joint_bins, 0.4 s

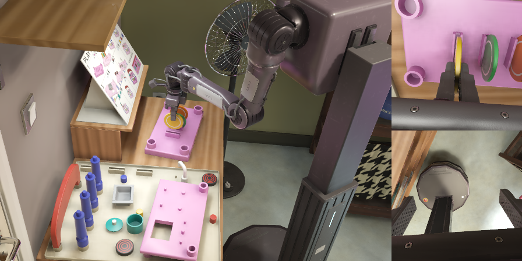R joints 121 44 -112 121 -79 18 164, 410 -170 1220, 0 0 -100, 0 -100 0, 110. L joints 4 0 7 83 6 -87 33, 469 282 893, 0 0 -100, 72 -69 0, 5. Torso joints 936. Base. Camera -754 1027 1995, 64 -45 -63, -53 -85 7

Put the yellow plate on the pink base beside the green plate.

128 128 128 128 128 128 128 255 130 127 129 114 127 140 127 0 128 128 128 128
